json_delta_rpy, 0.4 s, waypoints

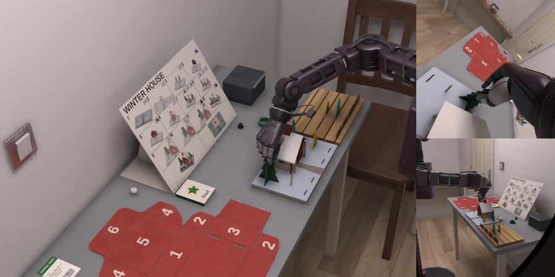R 450 144 102, 0 5 -100, -19 98 5, 7, tips 13 26 105, 13 53 106, 5 37 62, -8 34 55, -18 34 49. Base. Camera -381 1155 1242, 57 -53 -63, -71 -71 -5

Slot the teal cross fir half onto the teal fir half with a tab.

{"arm": {"position": {"x": 2.5, "y": -17.6, "z": 53.1}, "rotation": {"roll": 0.1, "pitch": 0.0, "yaw": -4.6}, "index": {"index_x": 0.0, "index_y": -0.2, "index_z": 0.0}, "middle": {"middle_x": 0.0, "middle_y": 0.1, "middle_z": -0.4}, "ring": {"ring_x": 0.0, "ring_y": -0.5, "ring_z": 0.3}, "little": {"little_x": 0.1, "little_y": -0.5, "little_z": 0.5}}}
